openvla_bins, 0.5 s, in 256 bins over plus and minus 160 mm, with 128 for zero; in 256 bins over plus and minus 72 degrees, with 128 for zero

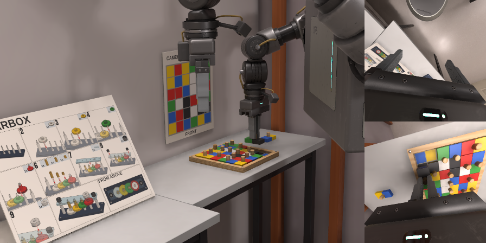R 238 43 1805, 3 97 23, -63 19 -75, 12. L 40 -44 1075, 3 97 23, 0 23 -97, 110. Base. Camera 539, -3 -97 -23

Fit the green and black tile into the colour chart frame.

129 140 131 128 128 128 0 128 128 128 128 128 128 255 128 128 128
